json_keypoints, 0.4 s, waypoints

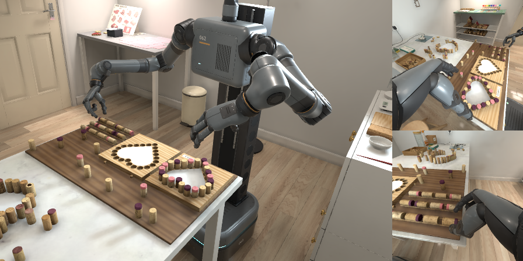R 445 -413 50, -8 57 -82, 99 -3 -12, 19, tips 17 21 124, 26 70 125, 6 44 75, -13 40 67. L 512 329 282, -36 -36 -86, -82 57 10, 96, tips 17 13 122, 29 -106 123, 6 -107 125, -18 -107 121. Base. Camera 1107 771 675, -67 -58 -47, -68 74 6
{"right": {"points": [454.8, -480.8, 148.0, 425.8, -412.0, 52.1, 465.0, -413.2, 47.5], "thumb": [17.2, 21.4, 123.6], "index": [25.6, 70.4, 124.8], "middle": [5.6, 44.2, 74.9], "ring": [-13.1, 40.2, 67.1]}, "left": {"points": [554.8, 371.7, 385.4, 464.6, 361.8, 287.8, 559.3, 295.9, 275.9], "thumb": [16.9, 12.7, 121.9], "index": [29.1, -106.0, 123.5], "middle": [5.6, -106.9, 124.6], "ring": [-18.0, -107.0, 121.0]}, "base": [0.0, 0.0, 0.000]}

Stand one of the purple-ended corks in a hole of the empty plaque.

{"right": {"points": [455.5, -482.0, 127.5, 429.0, -413.0, 31.6, 460.4, -413.8, 27.6], "thumb": [17.2, 26.4, 123.6], "index": [25.6, 64.5, 124.8], "middle": [5.6, 44.3, 74.9], "ring": [-13.1, 40.2, 67.2]}, "left": {"points": [554.9, 371.6, 385.4, 464.6, 361.7, 287.8, 559.4, 295.8, 275.9]}}
